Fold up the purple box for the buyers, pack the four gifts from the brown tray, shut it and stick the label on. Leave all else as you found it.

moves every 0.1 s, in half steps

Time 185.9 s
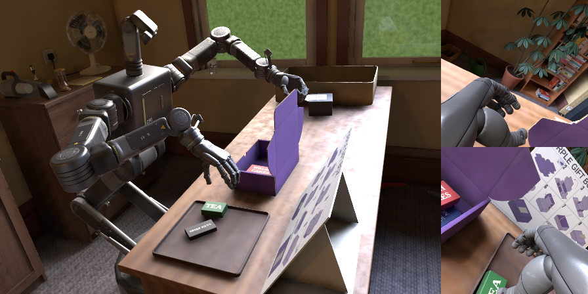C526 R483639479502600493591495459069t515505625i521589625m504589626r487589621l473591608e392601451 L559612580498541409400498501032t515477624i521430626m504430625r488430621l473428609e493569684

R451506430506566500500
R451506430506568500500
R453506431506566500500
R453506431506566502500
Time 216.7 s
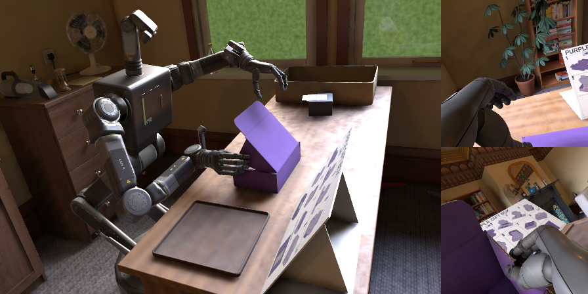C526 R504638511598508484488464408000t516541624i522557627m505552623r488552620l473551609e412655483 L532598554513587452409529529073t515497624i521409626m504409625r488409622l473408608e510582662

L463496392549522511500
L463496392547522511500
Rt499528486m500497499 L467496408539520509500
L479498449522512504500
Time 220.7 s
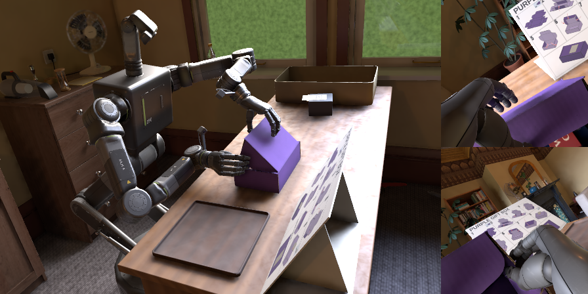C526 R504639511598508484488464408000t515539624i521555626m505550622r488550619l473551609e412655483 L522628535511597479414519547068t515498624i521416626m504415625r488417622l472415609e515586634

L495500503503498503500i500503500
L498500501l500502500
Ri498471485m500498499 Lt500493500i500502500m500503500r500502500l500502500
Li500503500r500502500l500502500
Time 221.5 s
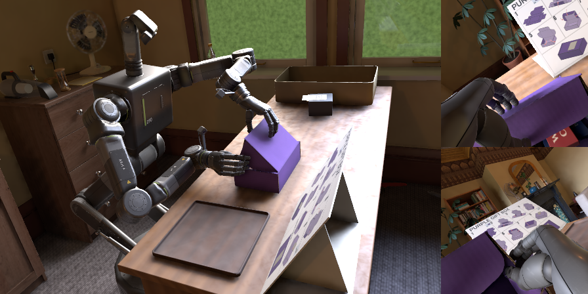C526 R504639511598508484488464408000t515539624i521555626m504550622r488550619l473551609e412655483 L521629536509598481413516547055t515491625i521421626m504420625r488422622l473421609e515585634

Rt500507498i500494498
Rt500499500i499500500m500501500r500501500l500501500
Rt499499500i498501500m500502500r500502500l500502500 Lt501492499i500503499m500503499l500502500
Rt499498500i499501500m500503500r500503500l500503500 Ll500503500
Rt499498499i500502499m500503500r500503500l500503500 Lm500504500l500504500
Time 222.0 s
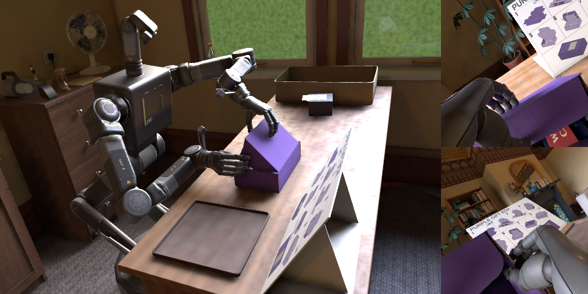C526 R504639511598509485489463408003t516536625i521558627m504551622r488552619l473553609e412655482 L522629536509598481413517547052t515489624i521423625m504421625r488422622l473422609e515585634

Rt499494499i499507498m500508501r500507501l500508500 Lr500502499
Rt500495500i500508498m500508502r500508501l500508500 Li500502500
Ri500505499r500507502l500506500
Rt500499500i501500500m500504502l500506500 Lr500501500
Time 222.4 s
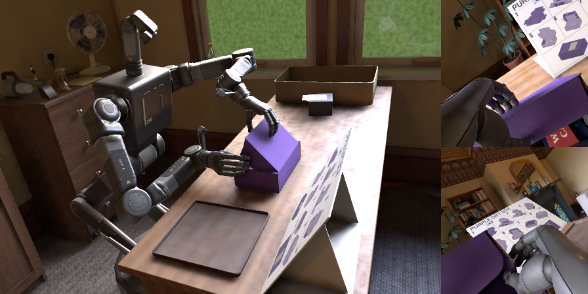C526 R504639511598509485489463408014t515532624i521564625m504559624r488559620l473560609e412655482 L522629536509598481413517547052t515489624i521423625m504422626r488423621l473425609e515585634

Rr499502501
Ri500498500
R494498500
R473496499r500501500e475508499
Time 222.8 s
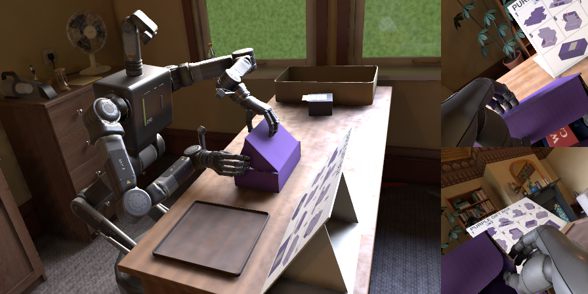C526 R504639511598509485489463408015t515532624i521563625m504562625r487562622l473565609e412655482 L522629536509598481413517547052t515489624i521423625m504422626r488423621l473425609e515585634

R455494498e454514500
R444490493e450508493
R445488489
R446488485 Lt500492500i500504500m500505499l500502500
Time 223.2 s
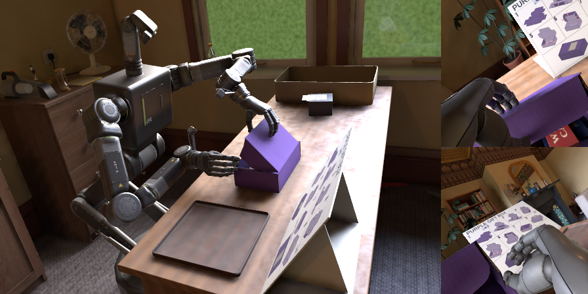C526 R494637510598509485489463408016t515531624i521563625m504562625r487563622l473565609e402656481 L522629536509598481413517547052t515489624i521423625m504421626r488423621l473425609e515585634

R452490487e454498485
R470492490
hold
hold
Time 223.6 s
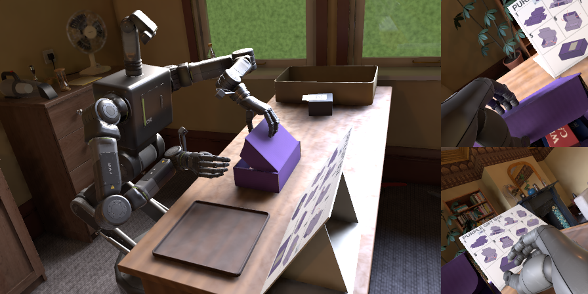C526 R488636508598509485490463408016t515531624i521563625m504562625r487563622l473565609e396656478 L522629536509598481413517547050t514488624i521424625m504422625r488423621l473427609e515585634

hold
hold
R500492494490490506500 L494510507494498490500
R500488485482480514500 L489522511489498478500
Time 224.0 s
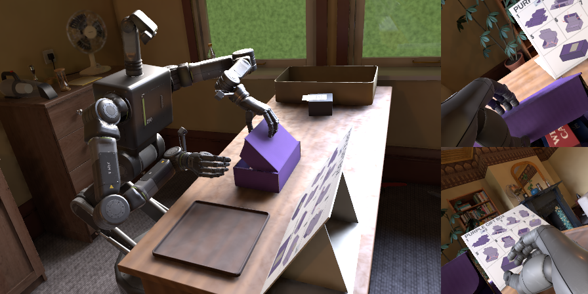C526 R488636507599510487492461408016t515531624i521563625m504562625r487563622l473565609e395655477 L522629536511597480413520546049t515488624i521424625m504422625r488423621l473427609e515586634

R500484479477474516500 L482530514487498473500
R501486480477472516500 L482532514485498473500r500501500
R503486480477474516500 L484534512485500473500
R503484482474474518500 L484536512485500471500e501538496
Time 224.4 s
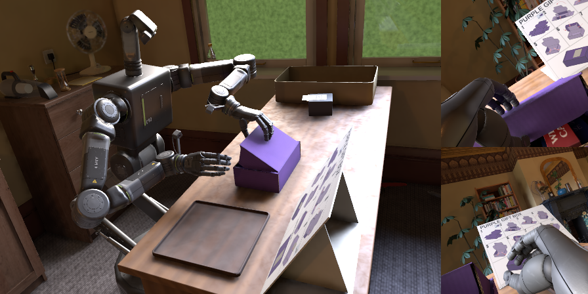C526 R489634503597523504516446418016t515531624i521563625m504562625r487563622l473565609e387641465 L519636537532590469420543542048t515487624i521424625m505423625r488424621l473427609e516593635

R503484482476474518500 L487538511485498471500e500538492
R503484482479476517500 L489536509487498473500r500501500
R501488488487484511500 L492524506490500483500
Lt500495500i499502500
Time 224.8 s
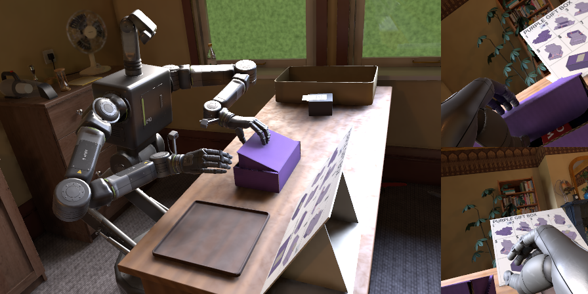C526 R489632500593533514533438429016t515531624i521563625m504562625r487563622l473565609e380628458 L517641538546581462428558538048t515487624i521424625m504423625r488424621l473427609e516599634

Lt500496500
Lt501497500i500501500
hold
Lm500503500
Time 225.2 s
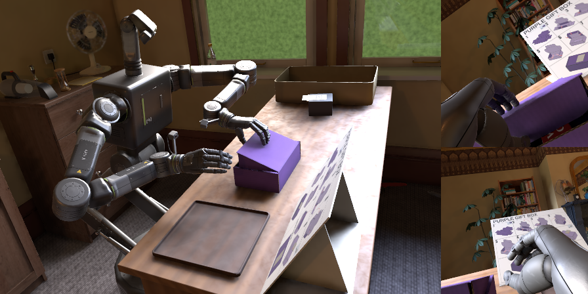C526 R489632500593533514533438428016t515531624i521563625m504562625r487563622l473565609e380627458 L517641538546581462428558538049t515488625i521424625m504423625r488424621l473427609e516600634

R501498504
Lt500495499m500503499
Li499502500m500504499
Lt500494500
Lt501493500i500503500
hold
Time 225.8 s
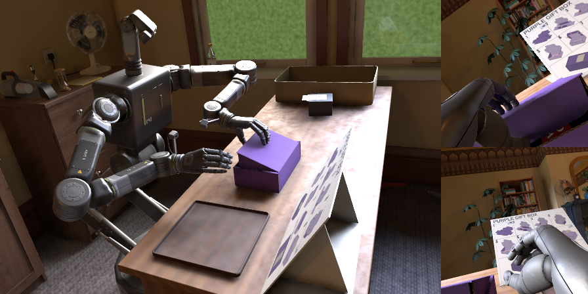C526 R489632500593533514533438428016t515531624i521563625m504562625r487563622l473565609e380628458 L517641538546581462428558538049t515488624i521424625m504423625r488424621l473427609e516600634

hold
Re489524511
Re478542521 Lt500495499i499502499
R499500504e474548528 Lt500496500i499501500
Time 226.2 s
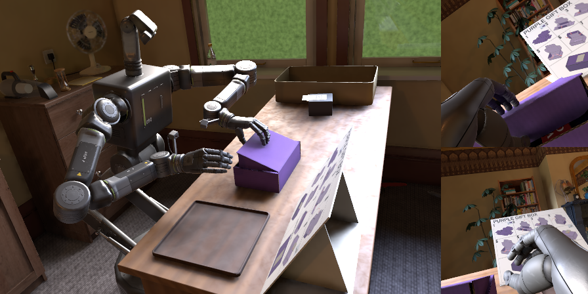C526 R489632500593533514533438428016t515531624i521563625m504562625r487563622l473565609e378632460 L517641538546581462428558538049t515487624i521424625m505423625r488424621l473427609e516600634

Re475546530
Re474550534 Lt501494500i500502500
Re475552539 Lt501492499
Re475554545
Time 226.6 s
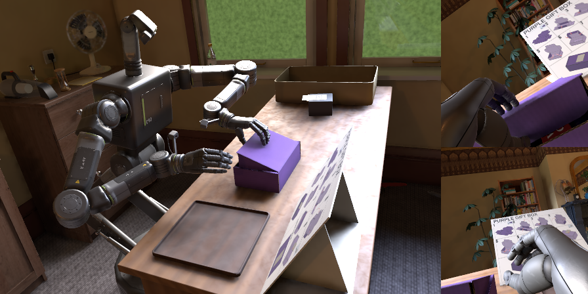C526 R489632501593533514533438428016t515531624i521563625m504562625r487563622l473565609e373642467 L517641538546581462428558538049t515488625i521424625m505423625r488424621l473427609e516600634

Re476556549 Lt500493499
Re479556554 Lt500495500
Re482556559 Lt500496500
Re484554564 Li500501500
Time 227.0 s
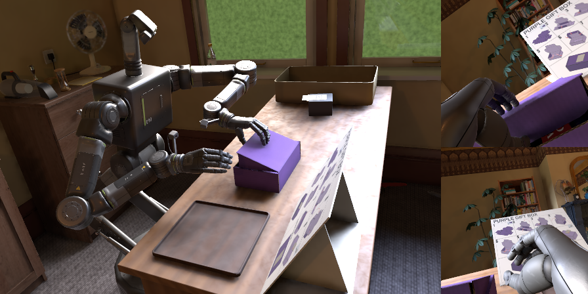C526 R489632501593533514533438428016t515531624i521563625m504562625r487563622l473565609e369653477 L517641538546581462428558538049t515487624i521424625m505423625r488424621l473427609e516600634

Re488554567 Lm499503500
Re491550570 Lt501495500
Re496546569 Lt501494500i500502500
Re497542572 Lm500504499
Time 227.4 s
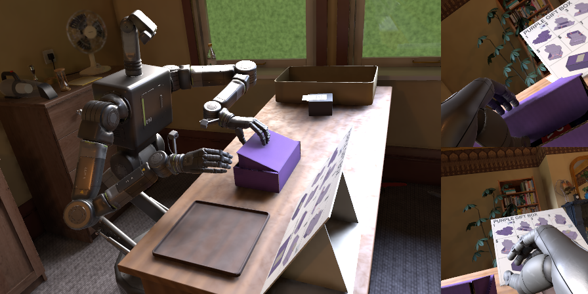C526 R489632501593533514533438428016t515531624i521563625m504562625r487563622l473565609e367663491 L517641538546581462428558538050t515488624i521424625m504423625r488424621l473427609e516600634

Re502538569
Re504534568 Lt500495500
Re506530568 Lm500503499
Re509526565
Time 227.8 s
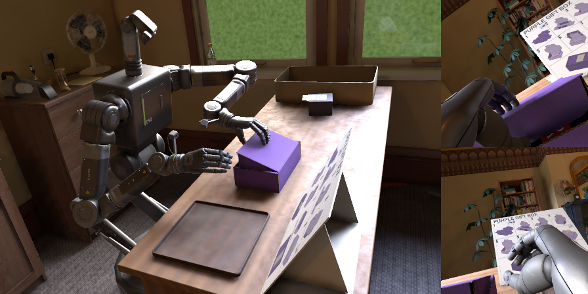C526 R489632501593533514533438428016t515531624i521563625m504562625r487563622l473565609e368670505 L517641538546581462428558538049t515488625i521424626m504423625r488424621l473427609e516600634

R500500500e510522563
Re512520561
R500498500498498501500e512514547 L501498502501500502500t500496500i500501500
R502494494490490506500e502494471 L501496502507500512500t500499500m500501500
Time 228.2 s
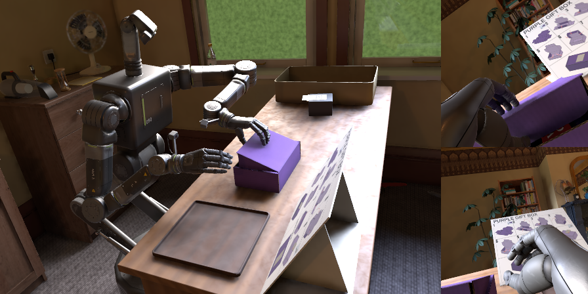C526 R489632500593533514533438428016t515531624i521563625m504562625r487563622l473565609e370674517 L517641538545581462428558538049t515488625i521424626m504423625r488424621l473427609e516600634

R504488486482480512500 L501492504514500525500t500501500i500499500m500499500r500499500l500499500
R504484478477474516500 L499490504516502531500t500501500i500499500m500499500r500498500l500498500
R504484478476474518500 L497490503516500531500t500501500i500498500m500499500r500498500l500497500e500466508
R505484483476474518500 L495490505516500531500i500498500m500499500r500498500l500497500e499466504
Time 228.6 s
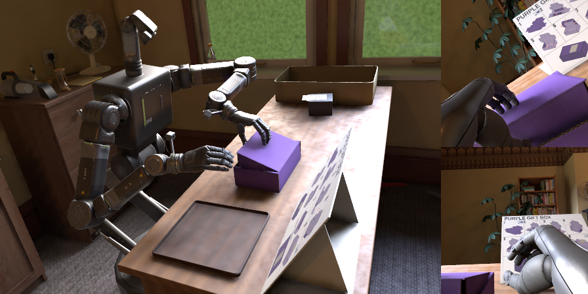C526 R490630498587543522547434442016t515531624i521563625m504562625r487563622l473565609e368663491 L516640539531590470420542543057t515493625i521422626m504419625r488422622l473426609e516595636

R504484485477474516500 L495490505516500531500t500502500i500493500m500496500r500493500l500493500e498470499
R504484485477474516500 L495492505514500531500t500507500i499486500m500491500r500489500l500486500
R504484485477474516500 L493498504513500527500t500507499i499487499m500489499r500487500l500486499
R506484485476472518500 L490506506511500520500t500504500i500493500m499491500r500492500
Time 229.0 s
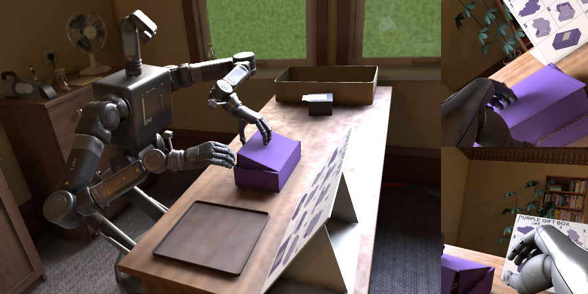C526 R490628494575559530566433467016t515531624i521563625m504562625r487563622l473565609e366640467 L514638540510598481413518546074t515498625i521409626m504409625r488411622l473411609e516590636

R506484485476472518500 L488516507506500514500i500499500m499494500r500497500
R505484483477474516500e510374447 L490524508t500499500m499498501l500499500
R503484482477476516500e513402466 L492526508501500502500m500501501
R503484482477476516500e518434480 L494522507m500503501
